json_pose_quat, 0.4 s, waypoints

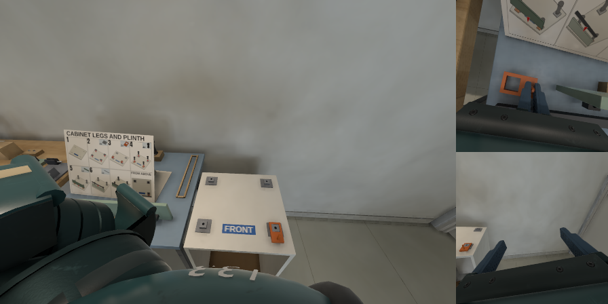R 245 -425 1066, 96 24 -12, 26 -89 38, 110. L 8 795 753, 34 18 -92, 45 -89 -1, 6. Base. Head 33 39. Camera 101 47 1333, 65 42 -63, 54 -84 0
{"right": {"position": [0.245, -0.425, 1.066], "rotation": [0.049, 0.710, 0.231, 0.663], "gripper": 0.110}, "left": {"position": [0.008, 0.795, 0.753], "rotation": [0.049, -0.954, -0.227, -0.191], "gripper": 0.006}, "base": [0.000, 0.000, 0.000], "head": [0.576, 0.682]}

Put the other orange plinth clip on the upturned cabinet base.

{"left": {"position": [0.062, 0.796, 0.841], "rotation": [0.030, -0.971, -0.135, -0.195], "gripper": 0.000}}
